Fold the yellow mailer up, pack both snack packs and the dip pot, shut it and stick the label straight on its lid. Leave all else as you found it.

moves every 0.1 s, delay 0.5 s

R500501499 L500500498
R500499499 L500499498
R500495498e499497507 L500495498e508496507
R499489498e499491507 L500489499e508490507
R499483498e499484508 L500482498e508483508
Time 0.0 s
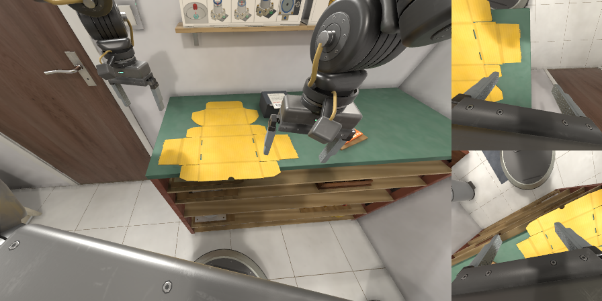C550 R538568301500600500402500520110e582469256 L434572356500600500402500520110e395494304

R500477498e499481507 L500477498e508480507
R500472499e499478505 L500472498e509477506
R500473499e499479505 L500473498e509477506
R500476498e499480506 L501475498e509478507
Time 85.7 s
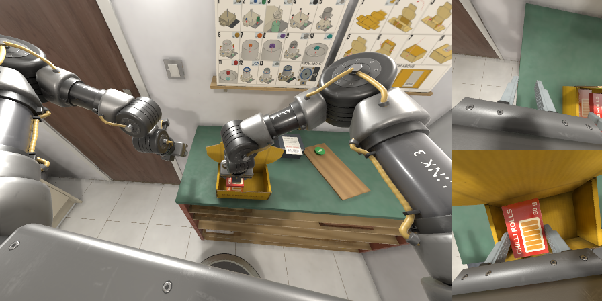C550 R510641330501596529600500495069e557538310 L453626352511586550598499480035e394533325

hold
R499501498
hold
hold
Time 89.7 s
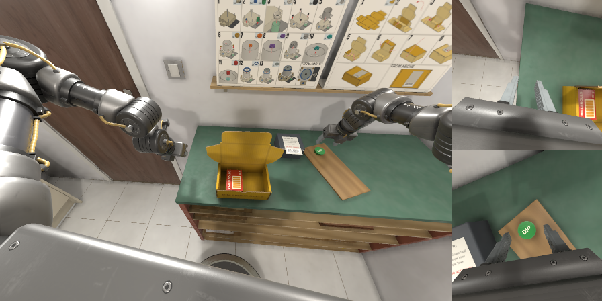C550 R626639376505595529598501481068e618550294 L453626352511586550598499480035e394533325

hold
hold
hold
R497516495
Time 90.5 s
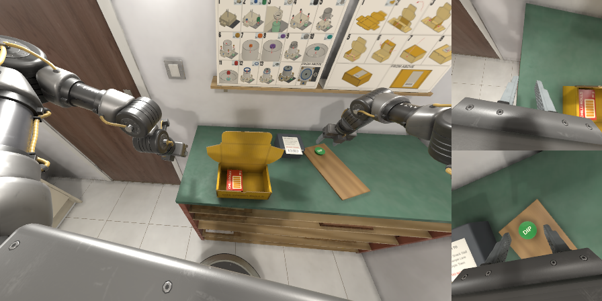C550 R626639377505596528598500480068e617551295 L453626352511586550598499480035e394533325

R499516496
R499509496
hold
hold
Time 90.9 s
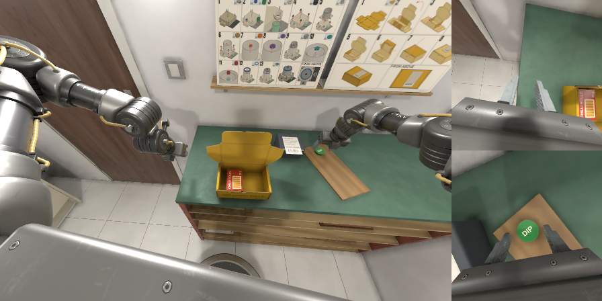C550 R624650376506595529598500480068e617556295 L453626352511586550598499480035e394533325

R499500497500500500496
hold
R499500496499500500496
R500500496499500500496
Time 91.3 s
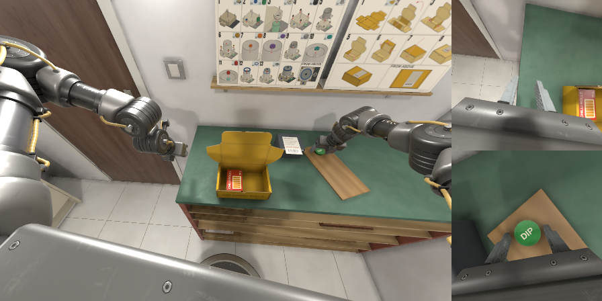C550 R624655376506595529598500480068e616561296 L453626352511586550598499480035e394533325

R500500496500500500496
R499500496500500500496
R499500496500500500496
R499500497500500500496
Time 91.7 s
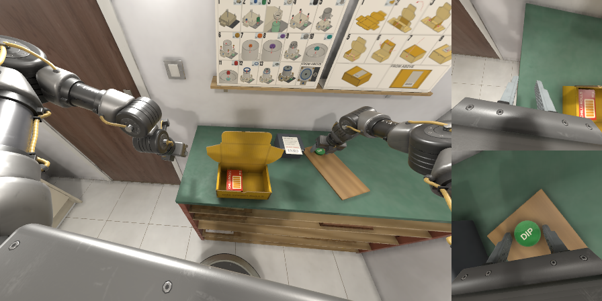C550 R624655376506595529598500480062e615561296 L453626352511586550598499480035e394533325

R499500497500500500496
R499500496500500500496
R500500496500500500496
hold
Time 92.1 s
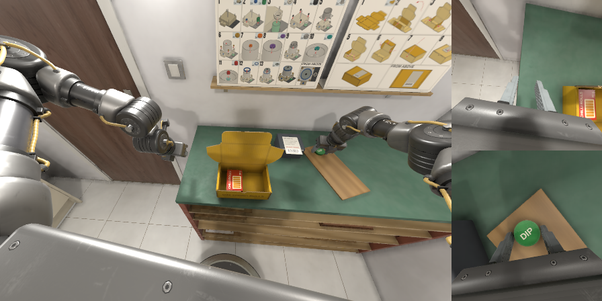C550 R624655376506596529598500480054e615561296 L453626352511586550598499480035e394533325

R499499496500500500496
R498491496
R498480496
R494465492500500500506
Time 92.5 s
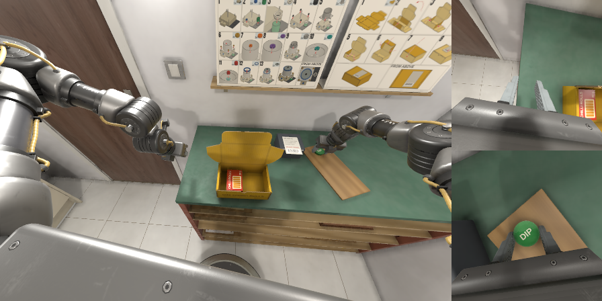C550 R624655376506596529598500480049e615561296 L453626352511586550598499480035e394533325

R490458489500499500500
R491469490
hold
hold
